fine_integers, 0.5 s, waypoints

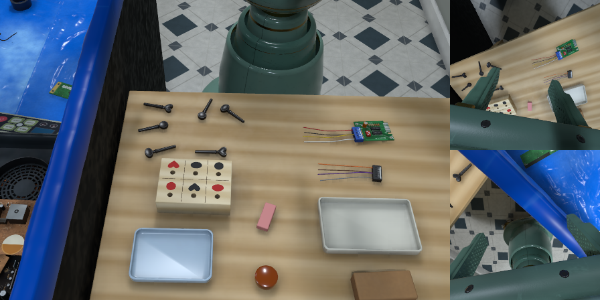R 519 -77 205, 0 0 -100, 0 -100 0, 110. L 431 295 288, 1 0 -100, 1 100 0, 68. Camera 1094 542 721, -51 -34 -79, -57 82 2
51888,-7710,20464,31408,7,-13,11000,43130,29529,28782,192,31363,-19,6840

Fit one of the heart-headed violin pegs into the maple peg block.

51962,-7745,20395,31411,7,-13,11000,51080,20589,18598,7647,28278,-2016,3836
